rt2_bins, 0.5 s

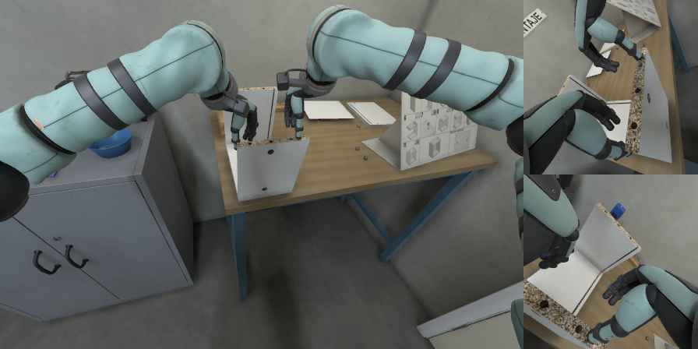R 563 -200 213, -4 2 -100, 100 -6 -4, 41, tips 9 2 105, 17 56 105, 4 55 105. L 556 -86 194, 0 0 -100, -72 70 0, 28, tips 12 -13 106, 20 -54 105, 5 -54 105. Base. Head -14 32. Camera 170 -21 444, 71 -21 -67, -24 -97 4

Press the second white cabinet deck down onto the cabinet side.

0 129 128 128 128 128 128 255 131 142 121 128 128 128 128 128 128 129 128 128 128 128 128 189 128 121 128 128 128 128 128 128 128 128 128 128 128 128
